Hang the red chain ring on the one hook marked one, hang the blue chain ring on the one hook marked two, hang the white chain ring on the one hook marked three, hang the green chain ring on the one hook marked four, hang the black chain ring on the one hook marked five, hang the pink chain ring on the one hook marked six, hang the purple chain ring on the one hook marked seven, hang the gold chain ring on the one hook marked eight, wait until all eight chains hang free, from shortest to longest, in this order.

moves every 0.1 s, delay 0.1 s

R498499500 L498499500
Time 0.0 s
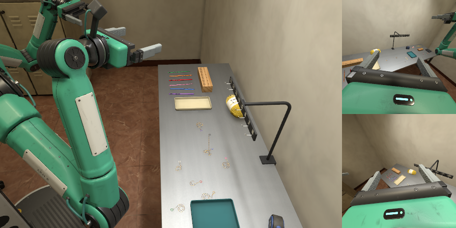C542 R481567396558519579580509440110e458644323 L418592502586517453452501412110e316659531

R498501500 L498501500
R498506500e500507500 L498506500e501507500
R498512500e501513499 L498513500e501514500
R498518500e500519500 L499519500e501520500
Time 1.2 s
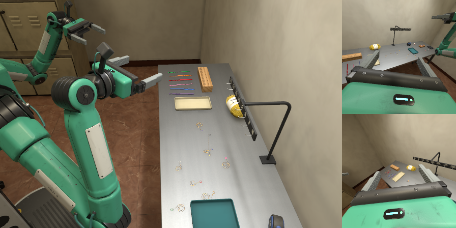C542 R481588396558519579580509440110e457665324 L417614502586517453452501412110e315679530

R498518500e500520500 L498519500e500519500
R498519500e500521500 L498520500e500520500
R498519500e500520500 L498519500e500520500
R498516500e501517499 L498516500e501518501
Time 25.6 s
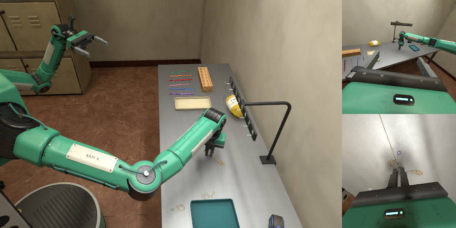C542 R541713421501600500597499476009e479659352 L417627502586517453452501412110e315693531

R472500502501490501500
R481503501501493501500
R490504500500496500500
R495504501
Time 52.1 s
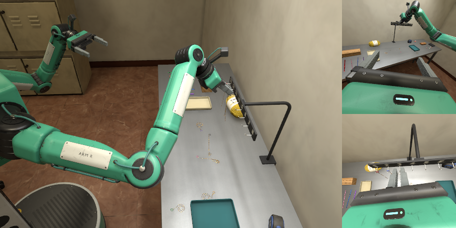C542 R554631428572568511515500401009e482642349 L418627502586517453452501412110e316693531

R498498500
hold
hold
hold
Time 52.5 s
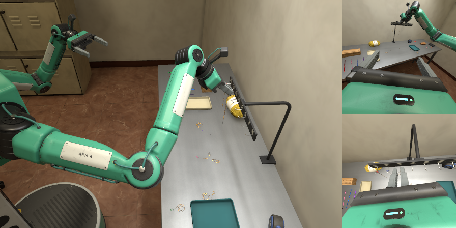C542 R554631428572568511515500401009e482642349 L417627502586517453452501412110e316693531

R497498500
hold
hold
hold
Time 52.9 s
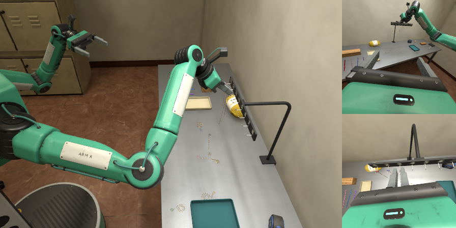C542 R554631428572568511515500401009e482642349 L418627502586517453452501412110e316693531

hold
hold
hold
hold
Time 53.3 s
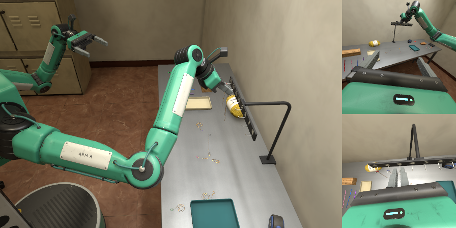C542 R554631428572568511515500401009e482642349 L418627502586517453452501412110e316693531

hold
hold
hold
hold
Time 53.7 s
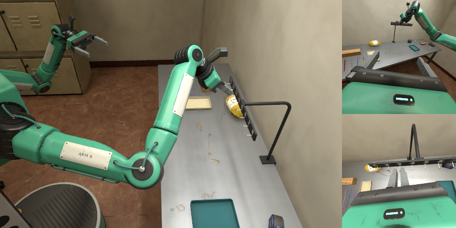C542 R554631428572568511515500401009e482642349 L418627502586517453452501412110e316693531

hold
hold
hold
hold
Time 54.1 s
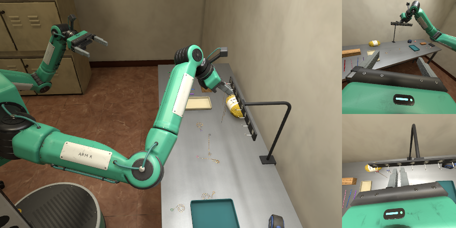C542 R554631428572568511515500401009e482642349 L418627502586517453452501412110e316693531

hold
R500500500
R501501500
R502502500
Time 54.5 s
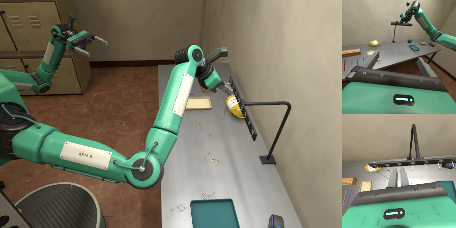C542 R554631428572568511515500401009e482642349 L417627502586517453452501412110e316693531

R503503500
R503503500
R502503500
R501503500
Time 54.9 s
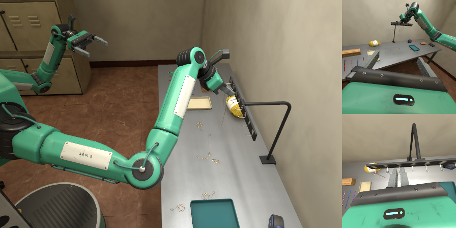C542 R556633428572568511515500401009e482642349 L418627502586517453452501412110e316693531

R501502500
R501501499
R501500500
hold
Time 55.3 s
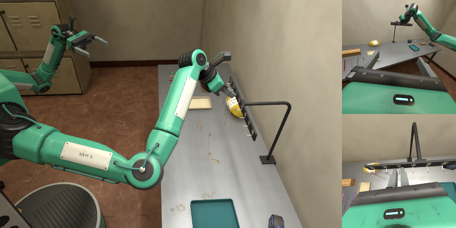C542 R557635428572568511515500401009e481643349 L417627502586517453452501412110e316693531

hold
hold
hold
hold
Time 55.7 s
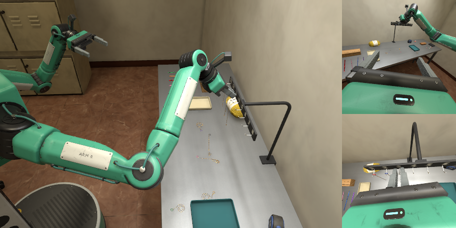C542 R558635428572568511515500401009e481643349 L417627502586517453452501412110e316693531

hold
hold
hold
hold
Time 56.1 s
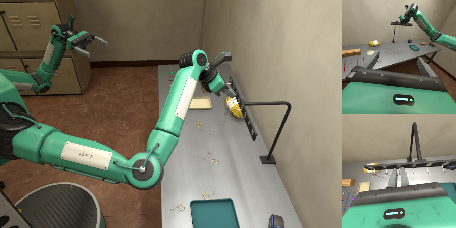C542 R558635428572568511515500401009e481643349 L418627502586517453452501412110e316693531

hold
hold
hold
hold
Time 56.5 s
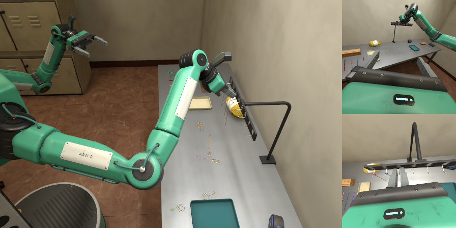C542 R558635428572568511515500401009e481643349 L417627502586517453452501412110e316693531

hold
hold
hold
R498498500500500500516
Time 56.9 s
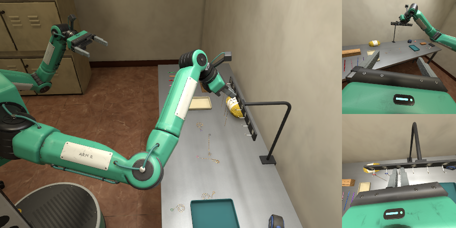C542 R558635428572568511515500401009e481643349 L417627502586517453452501412110e316693531

hold
hold
hold
hold
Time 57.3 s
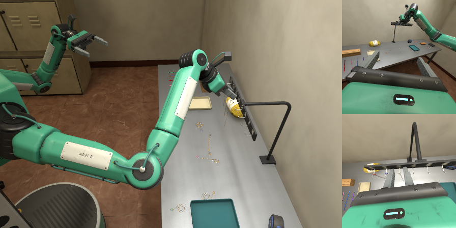C542 R558635428572568511515500401025e481643349 L417627502586517453452501412110e316693531

hold
hold
hold
hold
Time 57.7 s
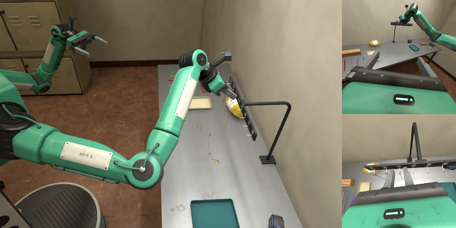C542 R558635428572568511515500401025e481643349 L418627502586517453452501412110e316693531

hold
hold
hold
hold
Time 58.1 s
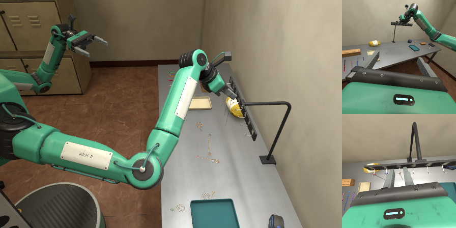C542 R558635428572568511515500401025e481643349 L417627502586517453452501412110e316693531

hold
hold
hold
hold
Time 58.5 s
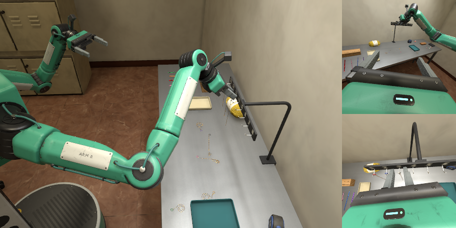C542 R558635428572568511515500401025e481643349 L417627502586517453452501412110e316693531

R496498499
R493497498500500501500
R489500495500501504500
R485505490499502507500
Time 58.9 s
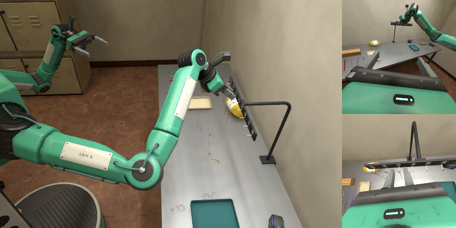C542 R556635427571569511515500401025e481643349 L418627502586517453452501412110e316693531

R482515483498502509500
R480524476499502511500
R480531472499503510500
R479534470499504507500e487497464
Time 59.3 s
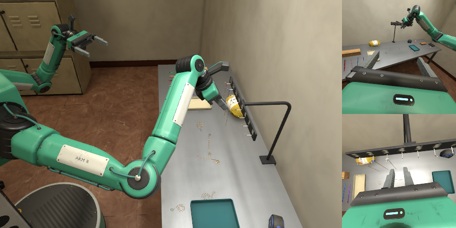C542 R549643419561579508512500401025e480643343 L418627502586517453452501412110e316693531

R478536469500503504500e483493458
R477535468500503502500
R475533469500503501500
R474533469500503501500
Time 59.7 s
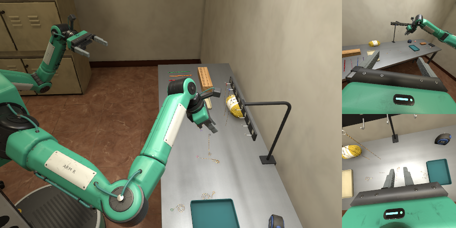C542 R539660405558582504506500400025e472641324 L417627502586517453452501412110e316694531

R473532469500503502500
R472531469500503505500
R472531469500503509500
R473532468500503512500
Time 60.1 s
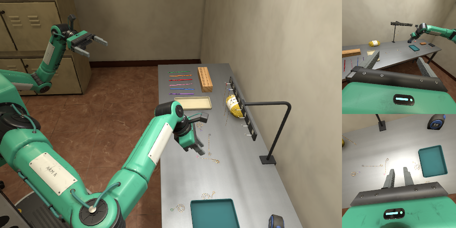C542 R528675392554584501501500400025e461631308 L417627502586517453452501412110e316694531

R473532469500503515500
R472533468500503517500
R473532468501503517500
R473532468501503517500
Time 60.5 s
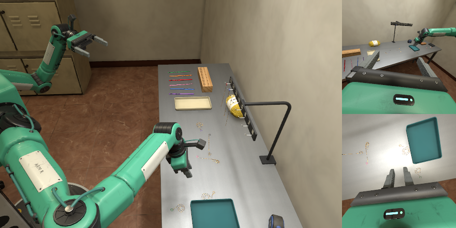C542 R516690377533594499497500400025e453620300 L418627502586517453452501412110e316694531

R472532468501503517500
R473532470501503516500
R477528474501502514500
R481524478500502511500
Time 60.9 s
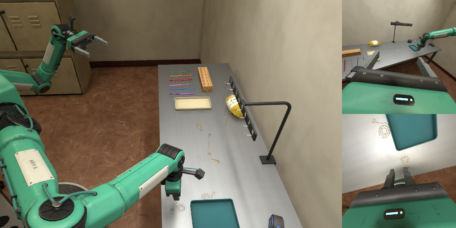C542 R505704364509600500492501400025e448614297 L417627502586517453452501412110e316694531

R487516486500502507500e500503499
R493509493500501504500
R496503497
hold
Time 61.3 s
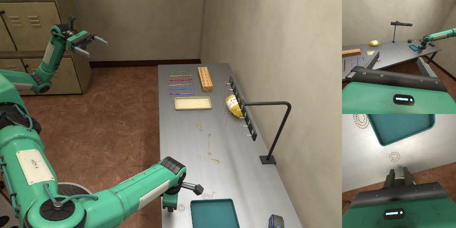C542 R501711359499600501489501401025e447613296 L417627502586517453452501412110e315693531

hold
R499499500
hold
hold
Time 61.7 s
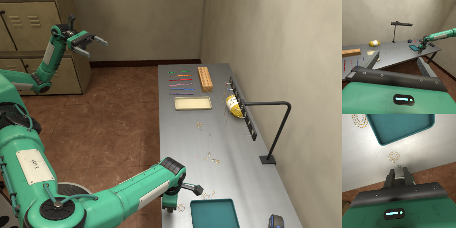C542 R500711359499600501490501401025e447613296 L417627502586517453452501412110e315693531

R499499500
hold
R499499500
hold
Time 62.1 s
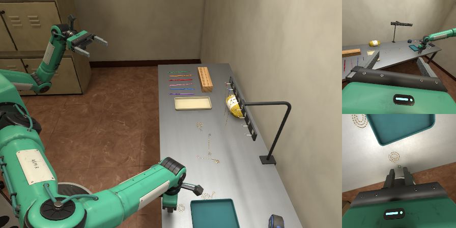C542 R500711359499600501490501401025e447613296 L417627502586517453452501412110e315693531

R499499500
hold
hold
hold
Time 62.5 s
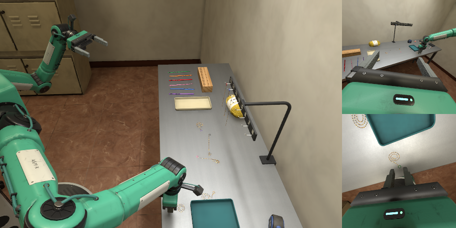C542 R501711359499600501490501401025e447613296 L417627502586517453452501412110e315693531

hold
hold
hold
hold
